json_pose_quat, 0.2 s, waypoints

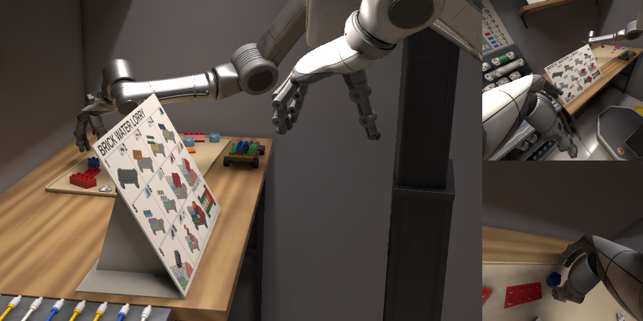R 740 -173 53, 0 0 -100, 87 -49 0, 51, tips 13 17 134, 26 84 135, 6 85 135, -11 44 71. L 30 500 345, -7 -33 -94, -98 19 0, 104, tips 9 10 133, 25 -112 135, 6 -113 135, -11 -113 131. Base. Camera -87 1430 578, 24 -92 -30, -97 -26 2
{"right": {"position": [0.740, -0.173, 0.053], "rotation": [0.000, 0.862, 0.507, 0.001], "gripper": 0.051, "thumb": [0.013, 0.017, 0.134], "index": [0.026, 0.084, 0.135], "middle": [0.006, 0.085, 0.135], "ring": [-0.011, 0.044, 0.071]}, "left": {"position": [0.030, 0.500, 0.345], "rotation": [0.134, 0.626, -0.761, 0.108], "gripper": 0.104, "thumb": [0.009, 0.010, 0.133], "index": [0.025, -0.112, 0.135], "middle": [0.006, -0.113, 0.135], "ring": [-0.011, -0.113, 0.131]}, "base": [0.000, 0.000, 0.000]}

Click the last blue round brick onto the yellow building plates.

{"right": {"position": [0.740, -0.174, 0.041], "rotation": [0.000, 0.860, 0.510, 0.000], "gripper": 0.042, "thumb": [0.014, 0.023, 0.134], "index": [0.026, 0.079, 0.135], "middle": [0.006, 0.081, 0.135]}}
